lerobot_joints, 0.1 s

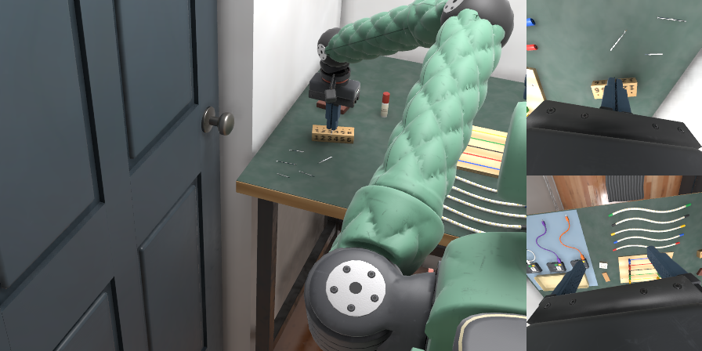R joints 110 32 -90 101 108 -96 70, 734 -44 321, 0 0 -100, 0 100 0, 110. L joints 117 -13 139 80 54 56 125, 919 418 70, 6 -1 -100, 16 99 0, 1. Torso joints 559. Camera -685 177 1056, 79 20 -58, 26 -97 2
{"right_j1.pos": 109.7, "right_j2.pos": 32.0, "right_j3.pos": -90.4, "right_j4.pos": 101.5, "right_j5.pos": 107.9, "right_j6.pos": -96.3, "right_j7.pos": 70.4, "right_grip.pos": 100, "left_j1.pos": 117.2, "left_j2.pos": -13.5, "left_j3.pos": 139.2, "left_j4.pos": 80.2, "left_j5.pos": 54.4, "left_j6.pos": 56.2, "left_j7.pos": 125.5, "left_grip.pos": 1, "t1.pos": 559.0}

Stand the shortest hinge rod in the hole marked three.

{"right_j1.pos": 109.7, "right_j2.pos": 32.0, "right_j3.pos": -90.4, "right_j4.pos": 101.4, "right_j5.pos": 107.9, "right_j6.pos": -96.3, "right_j7.pos": 70.4, "right_grip.pos": 100, "left_j1.pos": 118.7, "left_j2.pos": -13.2, "left_j3.pos": 140.2, "left_j4.pos": 83.4, "left_j5.pos": 63.2, "left_j6.pos": 49.3, "left_j7.pos": 122.0, "left_grip.pos": 4, "t1.pos": 558.8}
